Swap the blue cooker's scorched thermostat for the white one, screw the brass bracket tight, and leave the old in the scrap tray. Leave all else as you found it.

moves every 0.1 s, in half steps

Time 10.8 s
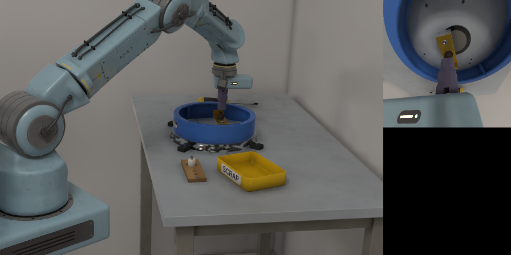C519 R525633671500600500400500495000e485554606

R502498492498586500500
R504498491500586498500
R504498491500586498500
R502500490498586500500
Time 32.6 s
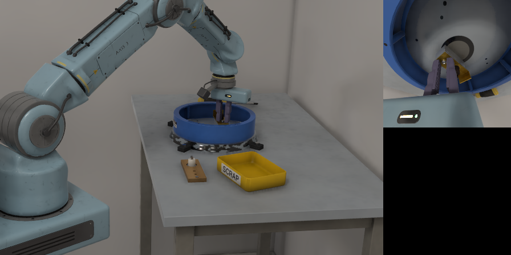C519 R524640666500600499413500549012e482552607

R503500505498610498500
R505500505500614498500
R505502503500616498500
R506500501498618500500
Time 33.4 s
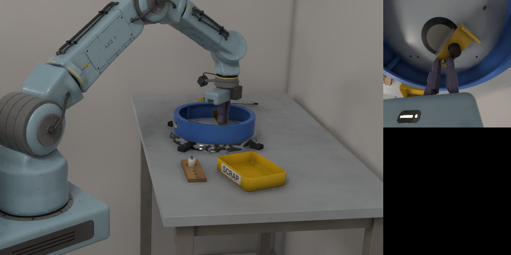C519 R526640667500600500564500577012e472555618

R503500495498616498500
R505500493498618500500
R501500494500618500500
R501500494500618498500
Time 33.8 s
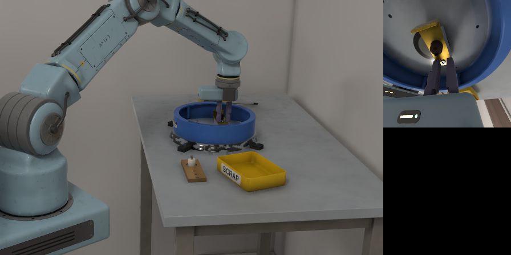C519 R527640665500600500600500498012e467557622

R499500494498616498500
R497500493498608498500
R495500497500592498500
R496500499500554500500
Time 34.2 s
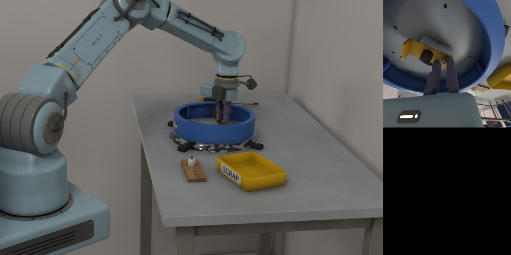C519 R526639665500600500573500431012e461559627

R500500500500518500500
R502500498500502500500
hold
R500500500500500500487
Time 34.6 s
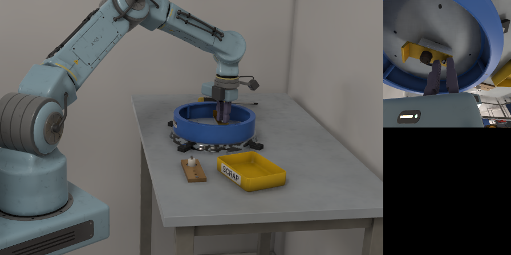C519 R526640664500600500570500429012e461560627

hold
hold
hold
hold
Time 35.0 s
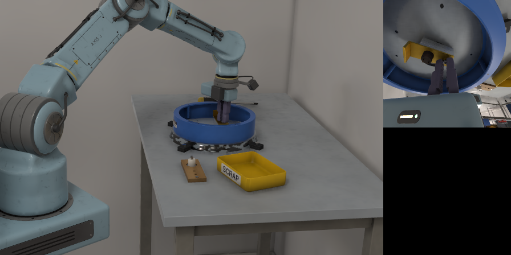C519 R526640665500600500570500429007e460560628

hold
R502500498500496500500
R502500498500480500500
R502500500500458500500
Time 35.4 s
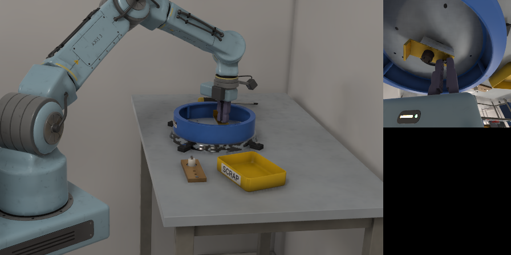C519 R526640665500600500574500433007e461559627

R502500500500424500500
R502500502500396500500
R502500502500382502500
R500500502500384502500
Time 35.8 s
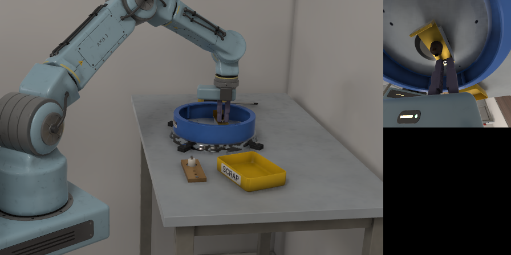C519 R526639665500600500600500497007e465556623

R500500502502382502500
R500500502502382502500
R498500502500382502500
R498500502500384502500
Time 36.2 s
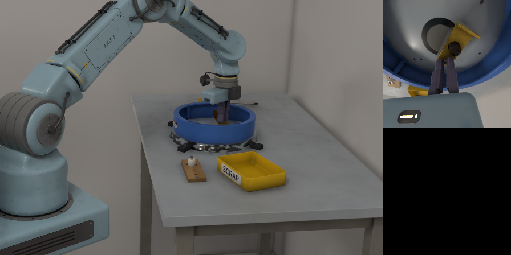C519 R526639666500600500557500582007e471554618

R498500502500382502500
R498500502502382500500
R496500499502382500500
R496500499502382500500
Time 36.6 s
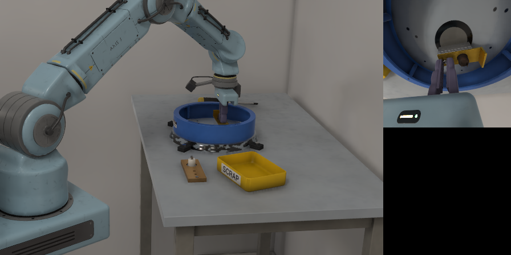C519 R525639666500600500471500596007e477552612

R496500499500386502500
R496500497500386502500
R498500498502388500500
R498500498502388500500
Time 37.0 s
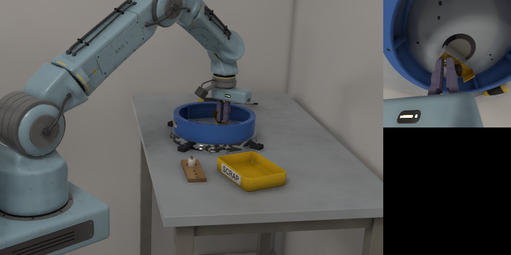C519 R525639666500600499409501541007e482552608

R498500498502388502500
R498500498502388502500
R500500498502388502500
R500500498502392502500
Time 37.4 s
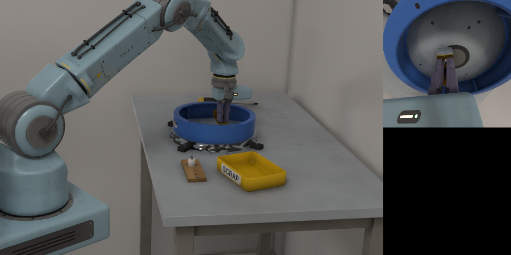C519 R525639665500600499409500460007e486553603

R500500498502394502500
R500500498502394502500
R502500498502394502500
R502500498502394502500
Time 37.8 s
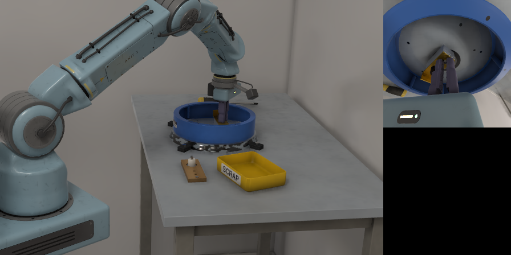C519 R525639664501600499465499406007e491555600

R502500500502398502500
R502500500502400502500
R502500500502410502500
R500500500502446502500
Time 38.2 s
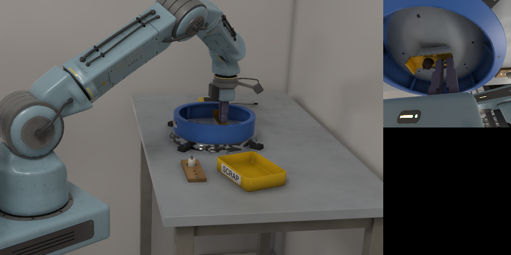C519 R526639664501600500533499405007e494557597

Re512508492
hold
hold
R498500498500520500510
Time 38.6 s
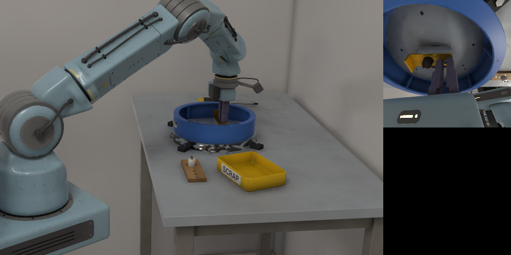C519 R526639664500600500534500406007e496558596

R499500494500544500506
R497500495498570500500
R494500499498592500500
R494500501500602500500
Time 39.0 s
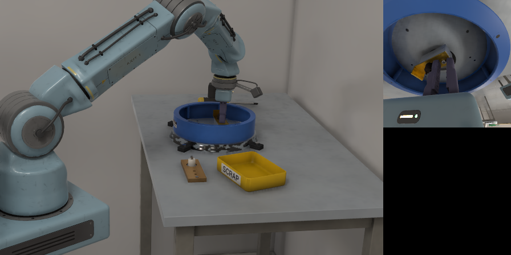C519 R525640664500600499478499403013e493556597

R496498501500606498500
R495500503498606498500
R495500505498608500500
R497500504498610500500
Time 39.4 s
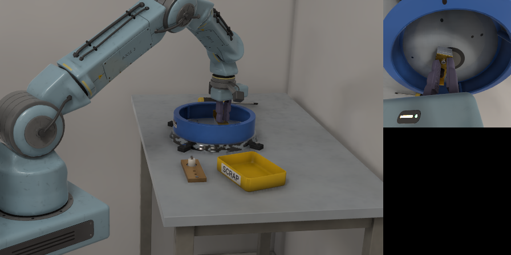C519 R524639664500600500414500448013e489553601

R499500506498608498500
R498500508498612498500
R501500506500612498500
R501500504500610498500
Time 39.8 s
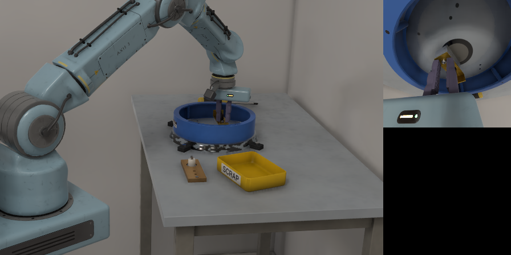C519 R524639666500600500402500519013e483552606

R501500504498612500500
R503500507498612500500
R505500505498614500500
R505500503498616500500
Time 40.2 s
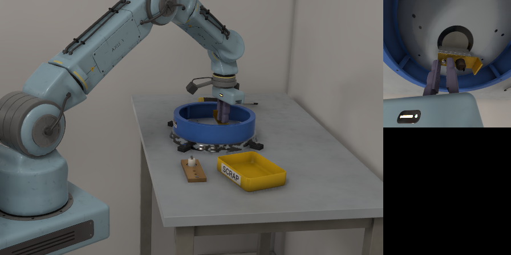C519 R525639667500600500459500591013e478552611

R508500502498618498500
R508502500498618498500e482506519
R506500499500618498500
R507500497500618500500
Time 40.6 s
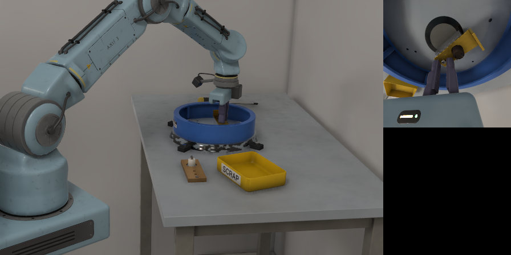C519 R526639667500600500545500589013e474554616

R505500497498616500500
R505500495498620498500
R503500495498618498500
R502500492500618498500
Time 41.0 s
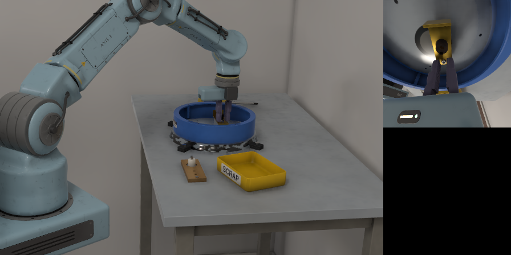C519 R527639666500600499598500521013e468556621

R502502492500618498500
R499500494500618498500
R497500495500608500500
R495500497500592500500
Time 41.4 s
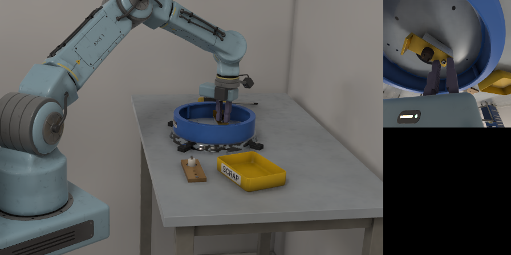C519 R527639664500600500581500442013e463558626

R496498497500556500500
R500500500498520498500
hold
R500502502500498500500
